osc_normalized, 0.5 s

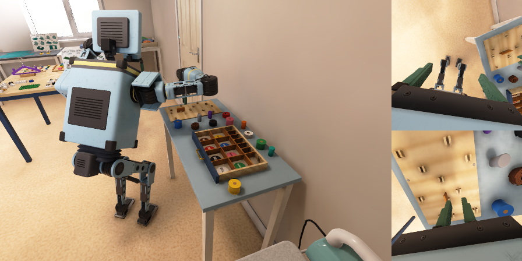R 410 -327 95, 0 -1 -100, -79 -61 1, 24. L 366 16 304, 0 0 -100, 0 -100 0, 110. Base. Camera -846 -826 720, 80 27 -54, 31 -95 -2

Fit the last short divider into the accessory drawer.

[0.115, 0.182, -0.173, -0.002, -0.003, 0.006, 0.56, 0.000, 0.000, 0.000, 0.000, 0.000, 0.000, -1.00, 0.000, 0.000, 0.000]
